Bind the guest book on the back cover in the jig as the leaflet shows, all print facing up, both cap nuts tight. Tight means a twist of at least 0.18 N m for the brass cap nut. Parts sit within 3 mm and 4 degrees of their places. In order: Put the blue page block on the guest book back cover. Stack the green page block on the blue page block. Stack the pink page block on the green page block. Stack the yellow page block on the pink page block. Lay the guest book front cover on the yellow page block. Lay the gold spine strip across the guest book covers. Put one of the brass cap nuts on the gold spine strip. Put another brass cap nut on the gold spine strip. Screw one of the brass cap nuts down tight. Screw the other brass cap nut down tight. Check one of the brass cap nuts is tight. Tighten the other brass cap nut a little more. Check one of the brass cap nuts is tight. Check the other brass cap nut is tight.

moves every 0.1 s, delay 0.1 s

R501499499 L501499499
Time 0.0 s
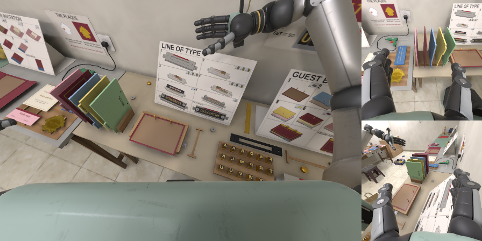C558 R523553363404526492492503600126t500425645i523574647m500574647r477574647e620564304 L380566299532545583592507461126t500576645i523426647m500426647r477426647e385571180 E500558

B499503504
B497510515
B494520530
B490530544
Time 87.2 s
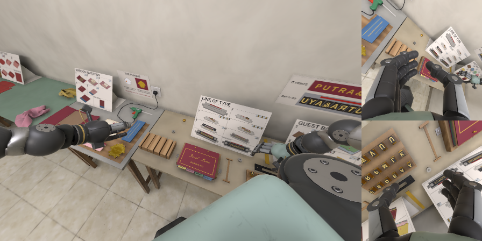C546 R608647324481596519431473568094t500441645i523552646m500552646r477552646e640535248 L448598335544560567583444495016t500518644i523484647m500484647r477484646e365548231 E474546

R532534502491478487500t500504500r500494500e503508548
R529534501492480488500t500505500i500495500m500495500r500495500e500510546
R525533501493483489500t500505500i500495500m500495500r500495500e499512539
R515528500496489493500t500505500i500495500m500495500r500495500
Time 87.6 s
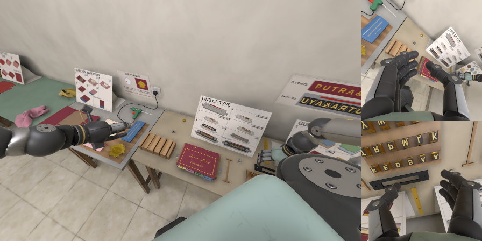C547 R623665325497600502409497541083t500446645i523546646m500546646r477546646e641541271 L448598335544560567583444495016t500518644i523484647m500484647r477484646e365548231 E474546

R506521499498495497500t500505500i500495500m500495500r500495500
R502510498t500506500i500495500m500495500r500495500
R500502498t500506500i500495500m500495500r500495500
Rt500505500i500495500m500495500r500495500
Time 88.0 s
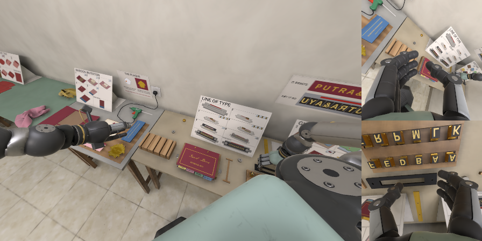C547 R625671325500600499407500537073t500450645i523541646m500541646r477541646e641543276 L448598335544560567583444495016t500518644i523484647m500484647r477484646e365548231 E474546

Rt500505500i500495500m500495500r500495500
Rt500504500i500495500m500495500r500495500
Rt500505500i500495500m500495500r500495500
R499499499t500505500i500495500m500495500r500495500
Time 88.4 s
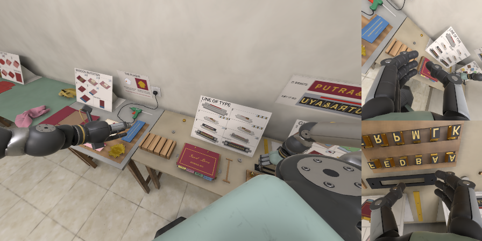C546 R625671325500600500407500537062t500455645i523535646m500535646r477535646e641543276 L448598335544560567583444495016t500518644i523484647m500484647r477484646e365548231 E474546

R498499499t500505500i500495500m500495500r500495500
Rt500505500i500495500m500495500r500495500
Rt500505500i500495500m500495500r500495500
Rt500505500i500495500m500495500r500495500
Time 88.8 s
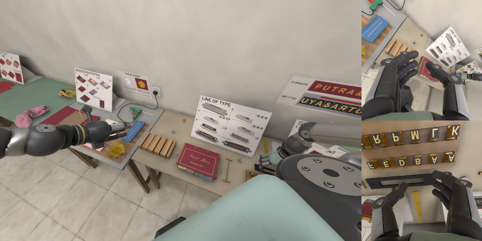C546 R625671325500600500407500537052t500461645i523530646m500530646r477530646e641543276 L448598335544560567583444495016t500518644i523484647m500484647r477484646e365548231 E474546

R500499499t500505500i500495500m500495500r500495500
Rt500505500i500495500m500495500r500495500
Rt500505500i500495500m500495500r500495500
Rt500505500i500495500m500495500r500495500
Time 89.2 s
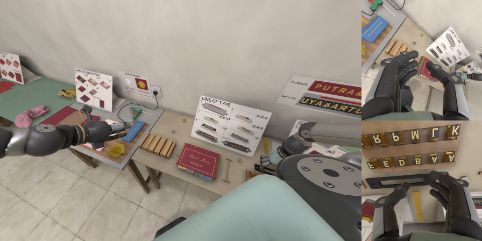C546 R625671325500600500407500537041t500466645i523524646m500524646r477524646e641543276 L448598335544560567583444495016t500518644i523484647m500484647r477484646e365548231 E474546

Rt500506500i500495500m500495500r500495500
Rt500506500i500495500m500495500r500495500
Rt500506500i500495500m500495500r500495500
Rt500506500i500495500m500495500r500495500
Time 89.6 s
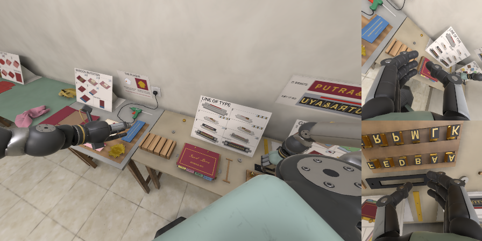C546 R625671325500600500407500537029t500472645i523518646m500518646r477518646e641543276 L448598335544560567583444495016t500518644i523484647m500484647r477484646e365548231 E474546

Rt500506500i500495500m500495500r500495500
Rt500506500i500495500m500495500r500495500
Rt500506500i500495500m500495500r500495500
Rt500506500
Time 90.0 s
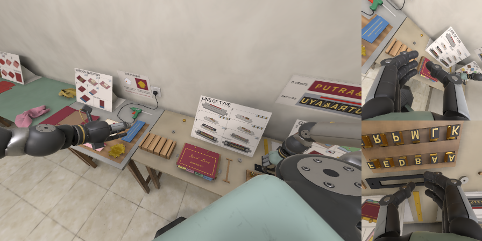C546 R625671325500600500407500537017t500478645i523513647m500513647r477513647e641543276 L448598335544560567583444495016t500518644i523484647m500484647r477484646e365548231 E474546

Rt500506500r500498500
Rt500506500
Rt500506500
R500499500t500503499i500499500m500499500r500498500
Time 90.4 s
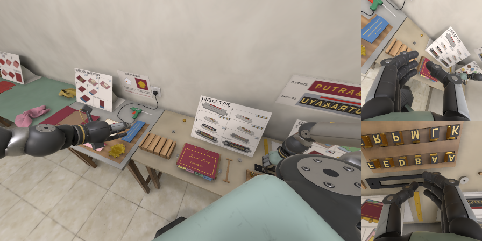C546 R625671325500600500407500537008t500484645i523510646m500510646r477510647e641543276 L448598335544560567583444495016t500518644i523484647m500484647r477484646e365548231 E474546

R502500505500501500500t500501500r500499500
R506502513500503500500t500504500i500496500m500496500r500496500
R508504517500504500500t500505500i500495500m500495500r500495500
R509504519500505500500t500505500i500495500m500495500
